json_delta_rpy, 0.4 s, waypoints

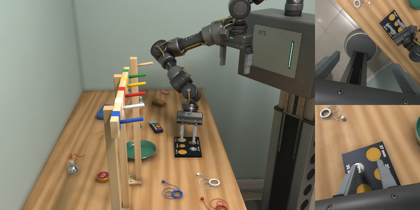R 408 -166 46, 44 46 -77, 75 -66 4, 40. L 316 -23 394, 0 0 -100, 0 -100 0, 110. Base. Camera 1179 800 769, -49 -77 -41, -84 55 -2

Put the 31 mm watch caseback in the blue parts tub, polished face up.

{"right": {"position": {"x": -1.7, "y": -1.1, "z": -24.2}, "rotation": {"roll": 0.1, "pitch": 0.0, "yaw": 0.0}}, "left": {"position": {"x": -0.5, "y": -0.2, "z": 0.1}}}
